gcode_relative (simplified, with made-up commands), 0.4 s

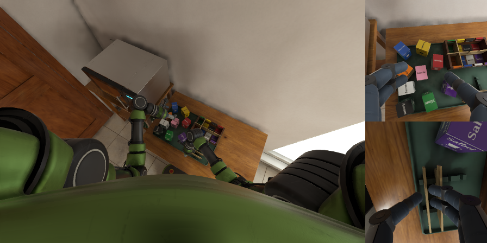R 280 -22 84, 8 -4 -100, 90 -43 9, 10, tips 0 -14 145, 12 13 146, -12 13 146. L 470 117 295, 47 -36 -81, -60 -80 0, 58, tips 0 38 146, 12 -37 146, -12 -37 146. Base. Head 5 66. Camera 91 6 1017, 40 4 -91, 9 -100 0

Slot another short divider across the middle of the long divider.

T1 G91 G1 X-0.8 Y-2.9 Z-15.9 A0.0 B0.0 C0.0 S10.1
T2 G91 G1 X0.0 Y0.0 Z0.0 A0.0 B0.0 C0.0 S58.0
